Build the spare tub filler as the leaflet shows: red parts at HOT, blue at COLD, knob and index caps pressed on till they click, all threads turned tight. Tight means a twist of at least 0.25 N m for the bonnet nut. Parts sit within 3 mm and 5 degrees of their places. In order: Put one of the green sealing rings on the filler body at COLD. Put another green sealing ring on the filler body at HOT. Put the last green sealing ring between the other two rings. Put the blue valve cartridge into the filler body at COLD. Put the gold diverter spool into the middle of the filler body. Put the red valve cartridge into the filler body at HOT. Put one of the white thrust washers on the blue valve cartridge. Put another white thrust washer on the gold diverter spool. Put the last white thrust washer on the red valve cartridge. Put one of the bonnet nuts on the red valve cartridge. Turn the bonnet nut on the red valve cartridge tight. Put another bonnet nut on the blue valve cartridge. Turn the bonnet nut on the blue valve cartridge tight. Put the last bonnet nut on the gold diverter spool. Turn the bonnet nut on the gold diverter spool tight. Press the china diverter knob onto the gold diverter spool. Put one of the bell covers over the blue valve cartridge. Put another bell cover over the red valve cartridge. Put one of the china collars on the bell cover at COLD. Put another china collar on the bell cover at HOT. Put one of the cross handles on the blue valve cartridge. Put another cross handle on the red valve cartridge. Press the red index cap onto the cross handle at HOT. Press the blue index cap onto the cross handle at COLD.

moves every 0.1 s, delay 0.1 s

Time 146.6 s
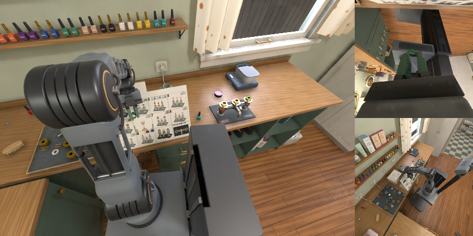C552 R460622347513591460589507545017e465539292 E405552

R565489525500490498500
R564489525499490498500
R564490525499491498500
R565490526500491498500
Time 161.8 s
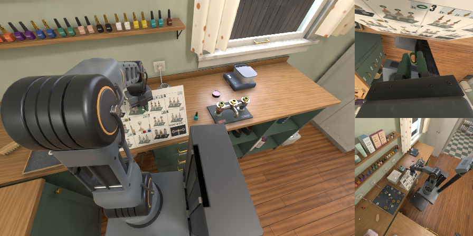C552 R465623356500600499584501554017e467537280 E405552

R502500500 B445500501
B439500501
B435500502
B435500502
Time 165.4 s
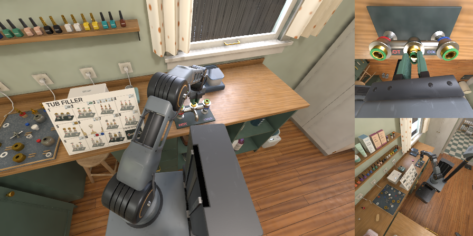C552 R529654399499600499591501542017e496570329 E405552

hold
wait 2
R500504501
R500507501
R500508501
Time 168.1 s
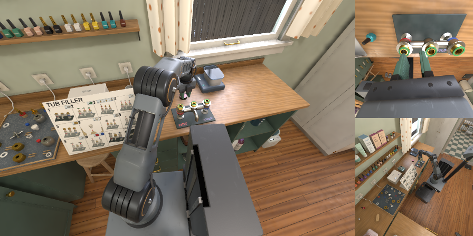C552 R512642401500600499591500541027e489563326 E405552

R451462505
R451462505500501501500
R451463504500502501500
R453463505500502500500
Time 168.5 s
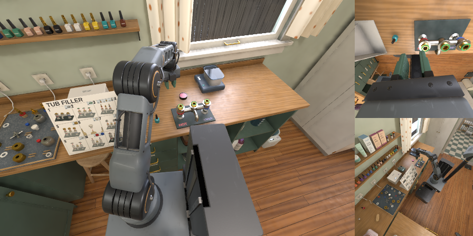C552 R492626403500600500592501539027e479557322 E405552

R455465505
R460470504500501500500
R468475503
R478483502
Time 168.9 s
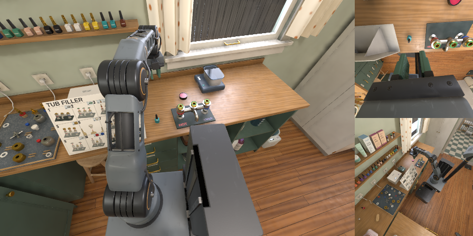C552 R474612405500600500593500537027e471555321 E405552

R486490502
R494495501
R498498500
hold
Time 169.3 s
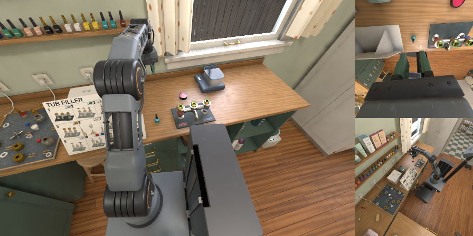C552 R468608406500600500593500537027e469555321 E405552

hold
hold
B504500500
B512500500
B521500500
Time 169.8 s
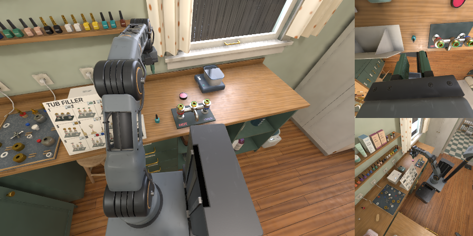C552 R468607406500600500593500537027e468555321 E405552

B530500499
B537500499
R499500500500501500500 B545500499
B552500499
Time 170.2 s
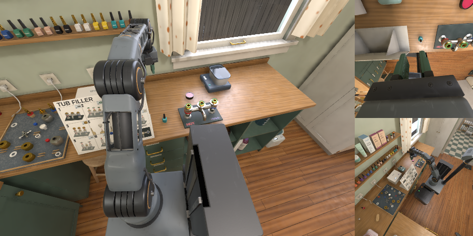C552 R468607406500600500593500537027e471555321 E405552

B558500499
B562500498
B566500498
B569500498
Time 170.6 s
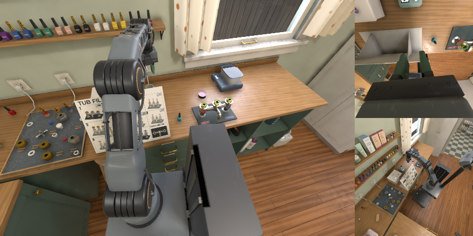C552 R468608406500600500593500536027e472555322 E405552

B571500498
B572500498
B572500499
B570500499
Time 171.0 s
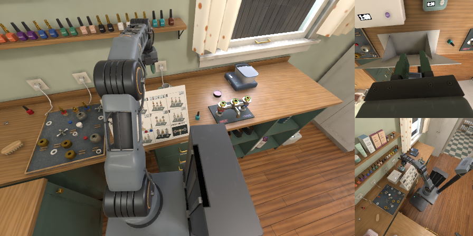C552 R468608406500600500593500536027e473555322 E405552

B567500499
B563500498
B558500498
B552500499
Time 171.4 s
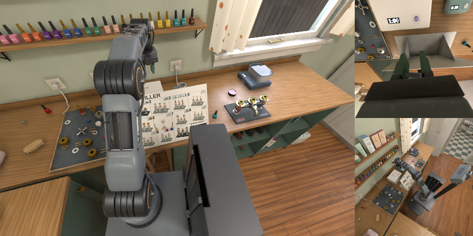C552 R468608406500600500593500536027e469555321 E405552

B547500499
B539500499
B531500499
B522500500
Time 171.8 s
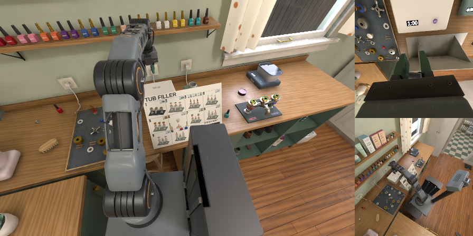C552 R469608406500600500593500536027e471555322 E405552

B514500500
hold
hold
hold
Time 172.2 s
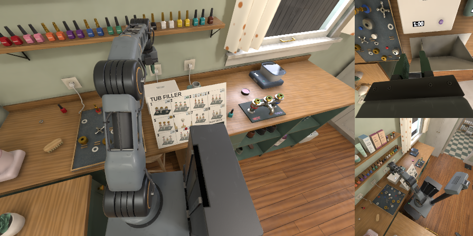C552 R468608406500600500593500536027e469555321 E405552

hold
R498501500
R493506501
R485513502500501500500
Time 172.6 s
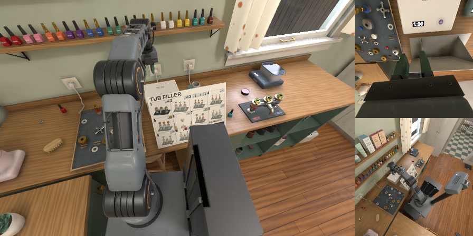C552 R468608406500600500593500536027e469555321 E405552

R472523503500502500500
R463532504500502500500
R456537505500502500500
R453540505500502500500
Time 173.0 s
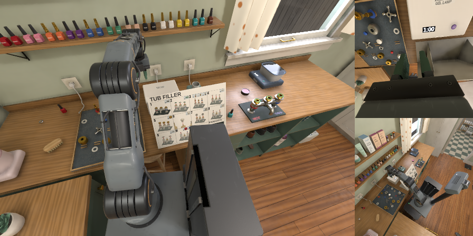C552 R455619408500600500594500534027e465557324 E405552

R451541505500502500500
R452540506500502500500
R451539507500502500500
R450538507501502501500
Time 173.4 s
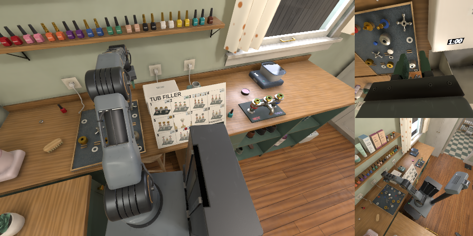C552 R435636410501600499595500531027e455566330 E405552

R449536506501502501500
R451533506500502500500
R458531506500502500500
R469528504
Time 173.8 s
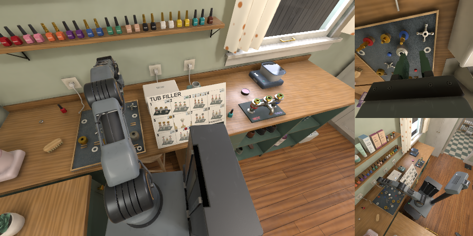C552 R416650413501600499596500528027e444580336 E405552

R483521502
R492515501
R497508501
hold
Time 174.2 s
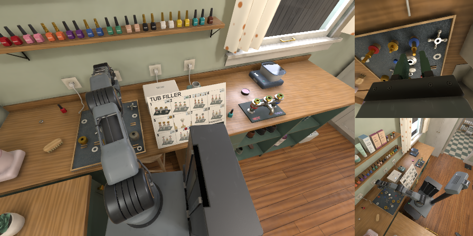C552 R407659414501600499596500527027e439591338 E405552

hold
hold
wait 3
R501507499
R501514499
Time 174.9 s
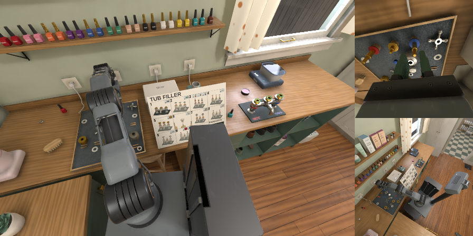C552 R406660414500600499596500528027e439591338 E405552

R501517499
R501517500
R501517500
R500516500
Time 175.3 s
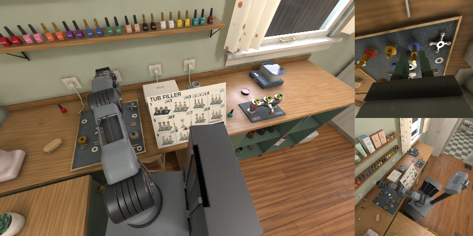C552 R407667414500600499596500528027e439593339 E405552

R500515500
R500515500
R500513500
R500510500
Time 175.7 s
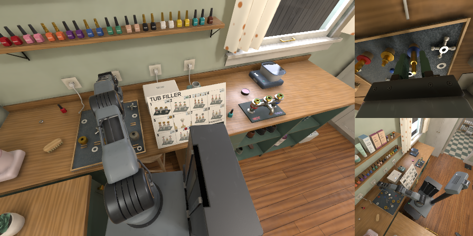C552 R407673414500600499596500528027e439597340 E405552

R500506500
hold
hold
R500500500500500500473
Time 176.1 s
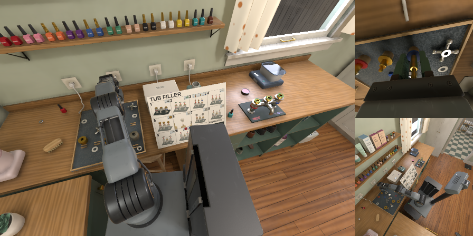C552 R407676414500600499596500528027e438599340 E405552

hold
hold
hold
hold
hold
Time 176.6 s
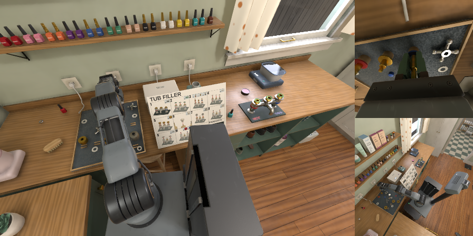C552 R407676414500600499596500528015e438599340 E405552

hold
hold
R500490500
R502480500
R513470498
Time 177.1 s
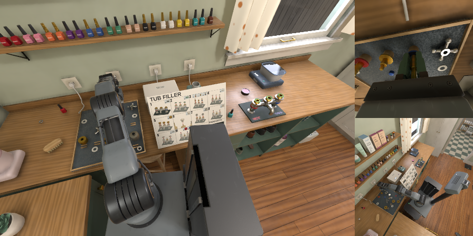C552 R407674414500600500596500528014e439598340 E405552

R525465497
R536459497
R541457496
R544456495
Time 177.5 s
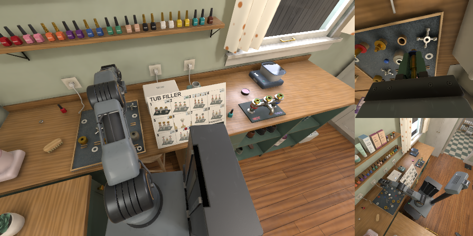C552 R419658413500600500596500528014e444584337 E405552

R545456495
R545456495
R544456495
R544456495
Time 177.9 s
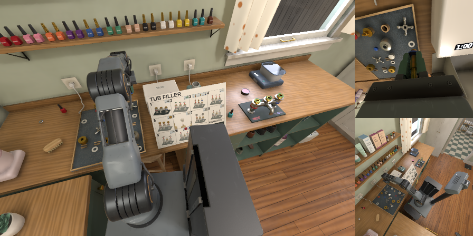C552 R437640410500600500596500528014e454568331 E405552

R545457496
R545456496
R545456496
R544457496
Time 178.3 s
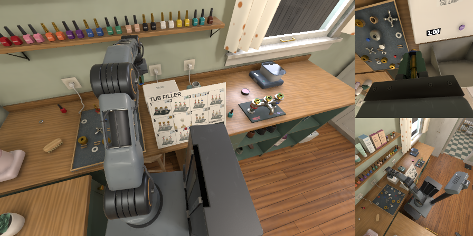C552 R456621408500600500596500528014e463560326 E405552

R542459496
R536465496
R529471497
R520480498
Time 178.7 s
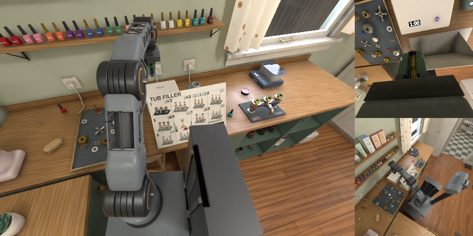C552 R473605407500600500596500528014e470556322 E405552

R513488499
R506495500
R502498500
hold
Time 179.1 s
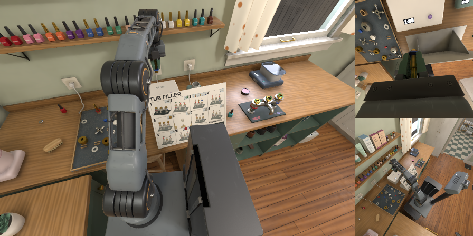C552 R478600406500600499596500528014e472556322 E405552

hold
B499500499
R499500500 B493500499
B485500500
B478500500
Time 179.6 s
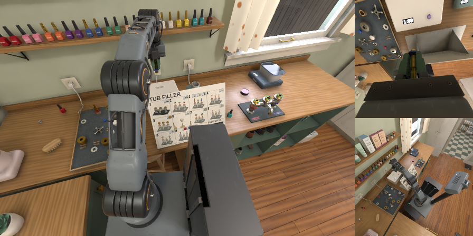C552 R478600406500600499596500528014e472556322 E405552

B470500500
B463500500
B456500501
B450500501
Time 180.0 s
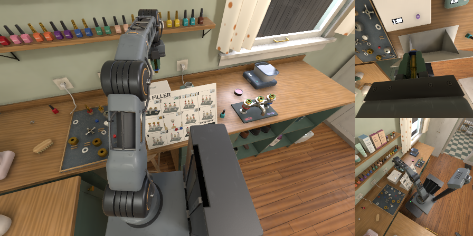C552 R478600406500600499596500528014e470556322 E405552

B444500500
B440500500
B436500500
B433500500
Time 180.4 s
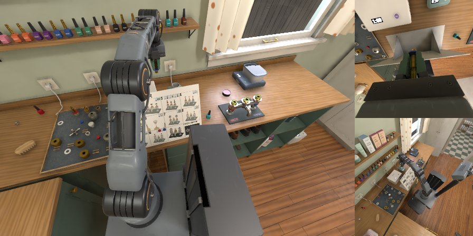C552 R478600406500600499596500528014e469556322 E405552

B430500500
B427500500
B427500500
B427500500
